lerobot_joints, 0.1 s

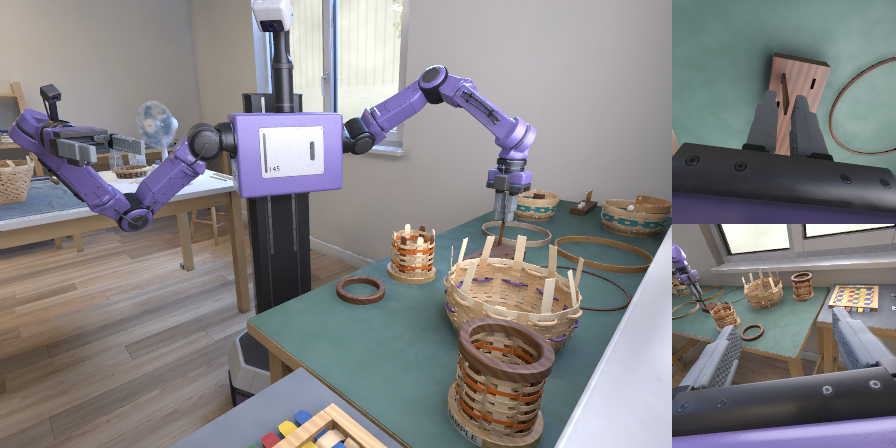R joints -6 45 -125 114 87 100 -69, 414 -424 319, 67 73 -13, 74 -67 0, 94. L joints 146 44 4 85 -24 -74 -53, 519 468 113, 0 0 -100, 96 29 0, 18. Torso joints 621. Base. Camera 1213 -299 400, -88 36 -31, 38 93 0
{"right_j1.pos": -6.2, "right_j2.pos": 44.7, "right_j3.pos": -124.8, "right_j4.pos": 114.0, "right_j5.pos": 87.2, "right_j6.pos": 99.5, "right_j7.pos": -69.1, "right_grip.pos": 100, "left_j1.pos": 146.4, "left_j2.pos": 43.8, "left_j3.pos": 4.2, "left_j4.pos": 85.3, "left_j5.pos": -23.6, "left_j6.pos": -73.6, "left_j7.pos": -52.8, "left_grip.pos": 19, "t1.pos": 621.4, "forward.pos": 0.0, "left.pos": 0.0, "turn_left.pos": 0.0}

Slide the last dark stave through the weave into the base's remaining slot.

{"right_j1.pos": -6.2, "right_j2.pos": 44.7, "right_j3.pos": -124.8, "right_j4.pos": 114.0, "right_j5.pos": 87.2, "right_j6.pos": 99.5, "right_j7.pos": -69.1, "right_grip.pos": 100, "left_j1.pos": 146.0, "left_j2.pos": 43.5, "left_j3.pos": 4.4, "left_j4.pos": 84.8, "left_j5.pos": -23.1, "left_j6.pos": -74.2, "left_j7.pos": -52.7, "left_grip.pos": 10, "t1.pos": 621.4, "forward.pos": 0.0, "left.pos": 0.0, "turn_left.pos": 0.0}
